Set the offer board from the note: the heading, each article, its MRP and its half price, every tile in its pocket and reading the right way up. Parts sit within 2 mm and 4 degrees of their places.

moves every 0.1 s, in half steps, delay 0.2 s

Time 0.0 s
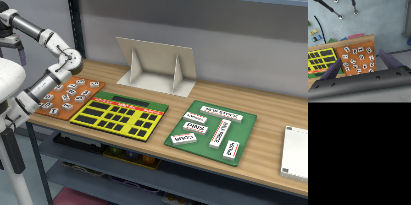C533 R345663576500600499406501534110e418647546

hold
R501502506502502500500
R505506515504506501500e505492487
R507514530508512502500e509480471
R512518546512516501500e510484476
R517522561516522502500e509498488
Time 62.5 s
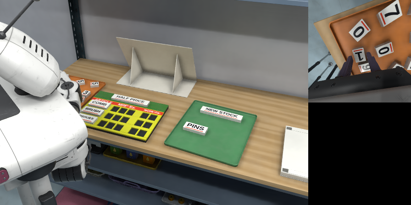C533 R355728594500600500543500590042e416674528

hold
R500502500
R500500500500500500481
hold
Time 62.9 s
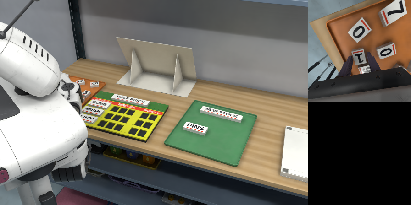C533 R355730594500600500543500590042e417675529

hold
hold
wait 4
R500492500
R500482500
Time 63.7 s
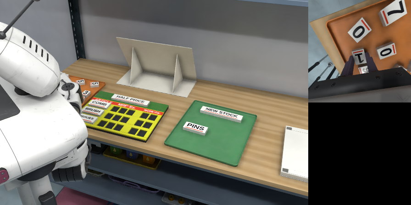C533 R355730594500600500543500590033e417675529

R498472500
R500466500
R509466498500496500500
R521468497500490500500
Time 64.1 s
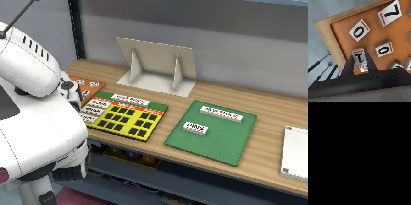C533 R354726594500600500543500590033e416674528

R536476496500484500500
R550482495500478500500
R565488493500470500500
R574494491498464500500
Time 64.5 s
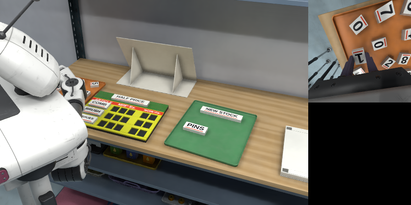C533 R360720593500600501535499594033e421670529

R578498491498462500500
R578500491500462500500
R580500490500462500500
R580500490498462500500
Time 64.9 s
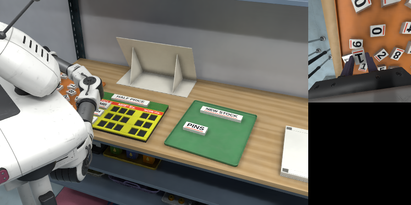C533 R376719591500600500508500600033e439669529

R578500491498464500500
R578500491500464500500
R578500491500462500500
R578500489500462498500
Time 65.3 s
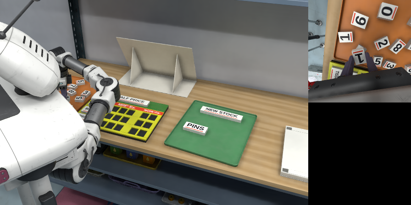C533 R394719589500600500480500598033e456669526

R578500489500462498500
R580500492498462500500
R580500492498464500500
R578500491500464500500
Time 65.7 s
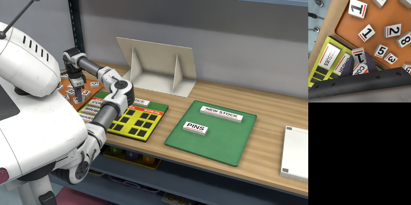C533 R411719587500600501452499588033e470669521

R578500489500462498500
R580500490500462498500
R578500491500462500500
R578500491500464500500
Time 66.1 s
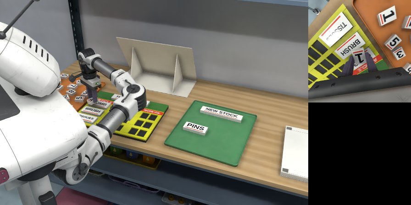C533 R428719585500600500429500571033e482670515

R574504492500466500500
R565506493500468498500
R553510494499474498500
R538512495498482500500
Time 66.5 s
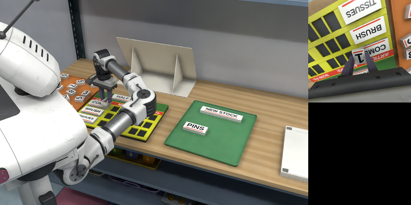C533 R445719583499600500413499549033e492671508

R525510498500490500500
R515508499500494500500
R506508499500496500500
R500510500
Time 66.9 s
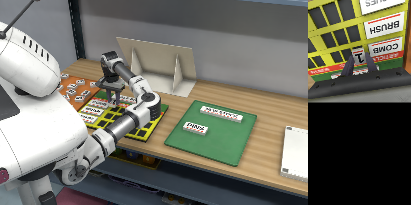C533 R452721582500600500408500538033e496673504

R500506500
R500502500
hold
hold
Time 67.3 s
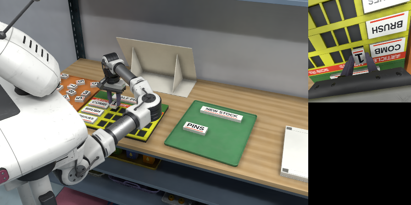C533 R453723582500600500407500537033e497674504

hold
R500510500
R500518500500502500500
R500518500
R500514500
R500512500
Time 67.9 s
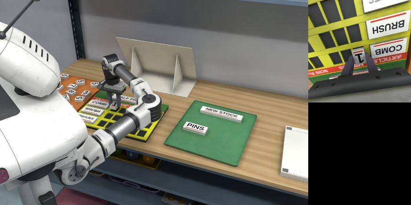C533 R453725582500600500407500537033e497675504

R500510500
R500508500
R500508500
hold
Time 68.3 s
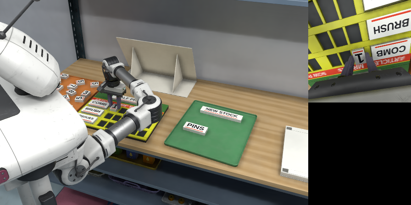C533 R453727582500600500407500538033e497676504

R500502500
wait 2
R500502500500500500514
R500502500500500500509
hold
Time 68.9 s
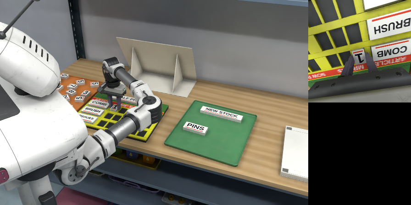C533 R453728582500600500407500538033e497676504

hold
hold
hold
hold
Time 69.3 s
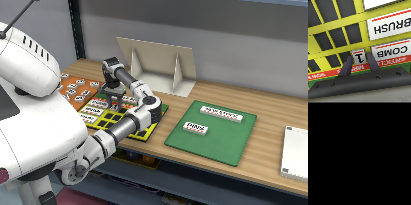C533 R453729582500600500407500538042e497676504

hold
R500492500
R500484500
R498476500
R498470501500500500512e498494500
R490468506500498500500
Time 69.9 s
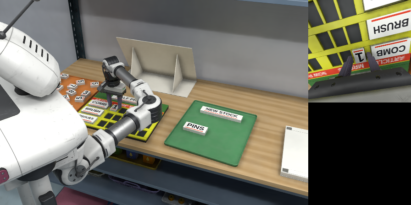C533 R453726582500600500407500538042e497676504

R479472510500496500500
R463478518500494500500
R449484525500492500500
R435492534500490500500
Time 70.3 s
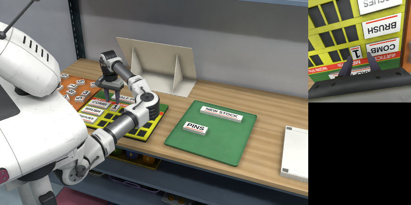C533 R450720584500600500407500536050e495673506

R425496540500490500500
R418498543500488500500
R418500543502488499500
R418502543502488499500
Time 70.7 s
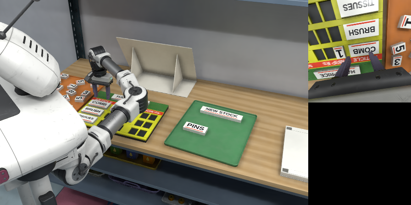C533 R435718591500600499404500529054e483672514

R421506541500488500500
R425512540500488500500
R432518536502490500500
R444518528502492500500
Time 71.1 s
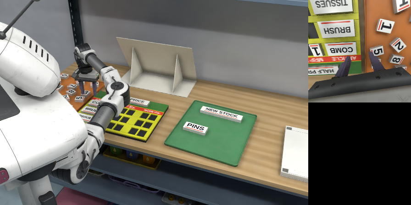C533 R417719601500600499402500520054e466672524

R461518520500494500500
R474514513500496500500
R486510509502498500500
R493504504502498500500
